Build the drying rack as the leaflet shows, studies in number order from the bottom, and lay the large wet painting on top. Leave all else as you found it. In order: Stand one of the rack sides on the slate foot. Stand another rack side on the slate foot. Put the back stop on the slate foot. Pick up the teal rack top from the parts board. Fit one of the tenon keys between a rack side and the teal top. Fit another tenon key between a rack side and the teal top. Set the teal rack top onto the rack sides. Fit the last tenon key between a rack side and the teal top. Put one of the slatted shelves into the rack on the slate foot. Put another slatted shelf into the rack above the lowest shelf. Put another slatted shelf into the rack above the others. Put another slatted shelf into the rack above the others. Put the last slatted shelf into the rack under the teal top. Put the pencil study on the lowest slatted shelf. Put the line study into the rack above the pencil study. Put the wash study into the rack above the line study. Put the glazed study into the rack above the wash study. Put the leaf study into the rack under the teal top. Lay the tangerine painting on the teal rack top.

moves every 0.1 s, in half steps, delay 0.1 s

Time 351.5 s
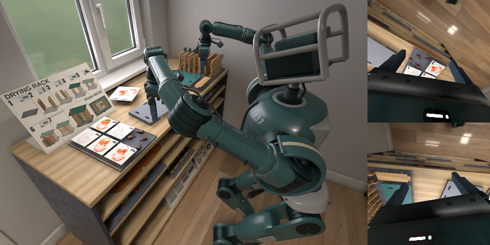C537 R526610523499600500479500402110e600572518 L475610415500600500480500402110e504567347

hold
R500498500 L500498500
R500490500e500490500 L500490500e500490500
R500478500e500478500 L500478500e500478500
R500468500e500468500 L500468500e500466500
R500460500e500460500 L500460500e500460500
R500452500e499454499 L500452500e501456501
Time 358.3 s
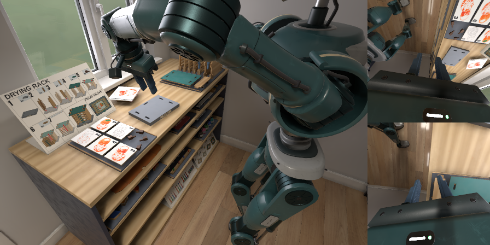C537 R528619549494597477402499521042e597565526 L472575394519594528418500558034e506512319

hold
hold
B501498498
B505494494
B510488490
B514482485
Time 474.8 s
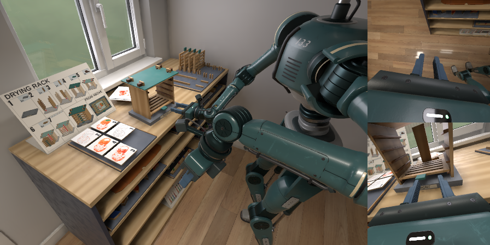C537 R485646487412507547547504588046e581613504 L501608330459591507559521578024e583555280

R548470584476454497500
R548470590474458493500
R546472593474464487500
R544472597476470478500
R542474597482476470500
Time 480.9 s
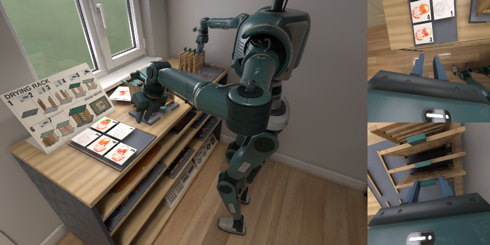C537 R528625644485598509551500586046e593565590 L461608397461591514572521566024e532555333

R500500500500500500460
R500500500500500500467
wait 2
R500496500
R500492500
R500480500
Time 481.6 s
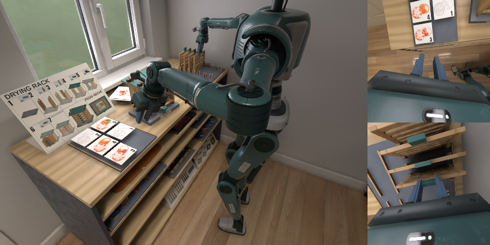C537 R528625644485598509551500586031e593565590 L461608397461591514572521566024e532555333

R500468500
R500458500
R500452500
R500456500
R500466500
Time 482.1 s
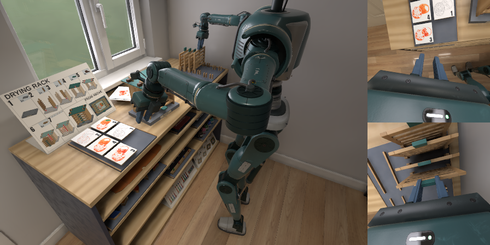C537 R528616644485598509551500586031e594562591 L461608397461591514572521566024e532555333

R500480500
R500490500
hold
hold
hold
B497502504
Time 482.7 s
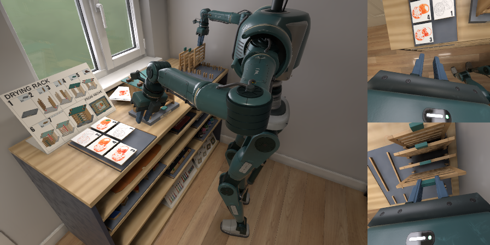C537 R528611644484598509551500586031e594561591 L461608397461591514572521566024e532555333

B489507514
B478514527
B467521541
B458526552
B452529559
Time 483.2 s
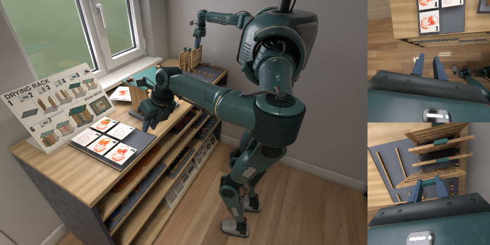C537 R522612635484598508546500589031e590561583 L468608384460591511568521570024e547555322

B450530561
B452529560
B455526556
B462522548
B472517535
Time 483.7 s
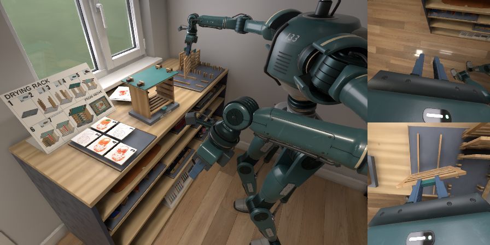C537 R503611588483598504524500597031e582561557 L511608332459591502550521584024e598555293

B483511522
hold
hold
hold
hold
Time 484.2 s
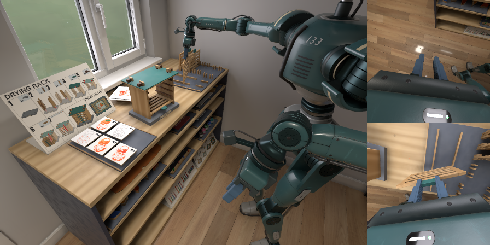C537 R500611574482598503517500599031e581561549 L526608319458591499543521588024e616555286

hold
hold
hold
hold
hold
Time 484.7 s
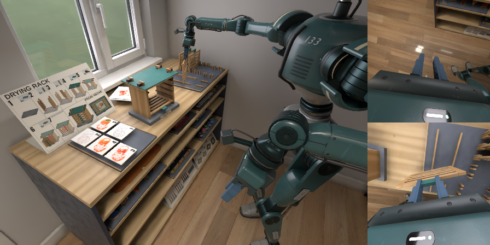C537 R500611575482598503517500599031e581561549 L526608320459591499544521588024e615555287

R509498490
R519496476
R535494459
R547492440
R551492422494498503500
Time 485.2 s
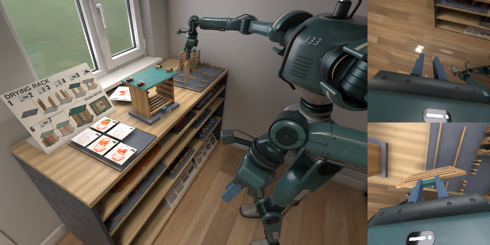C537 R505611568482598504517499599031e587560551 L526608320459591499544521588024e615555287

R548492411488496508500
R534494406478494515500
R515496406470492521500
R497498405463488529500
R487498404459486533500
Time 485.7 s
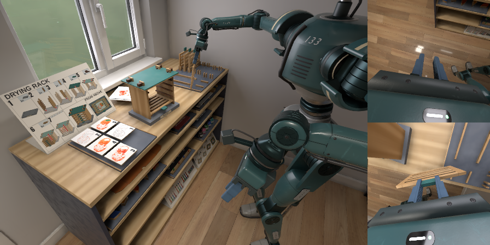C537 R514609544469594486510518598031e604555556 L526608320459591499544521588024e615555287

R483496403458482535500
R483494403459480536500
R483494406461478537500
R484492407462476539500
R486494409466476537500
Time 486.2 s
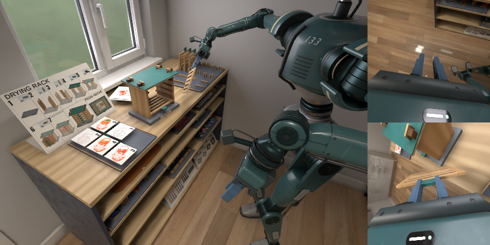C537 R510608519449568447481551584031e610553556 L526608320459591499544521588024e615555287

R486498411472478537500
R483506412485488538500
R480516412497500536500
R479526416511512532500
R477532425520522529500
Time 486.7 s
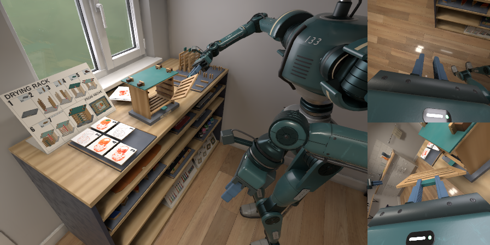C537 R505610494438541433455552573031e605558556 L526608320459591499544521588024e615555287

R475536423524530530500
R475538421527534533500e449582476
R475538415527536535500
R475538415526538537500
R475534418525538538500
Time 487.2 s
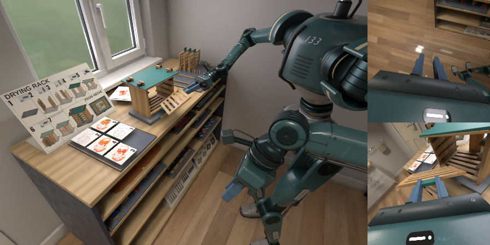C537 R499621473412530465470520593031e593576550 L526608320459591499544521588024e615555287

R477532425522540539500
R482530440520542534500
R489528458518544527500
R496528480517546523500
R503528500514550521500
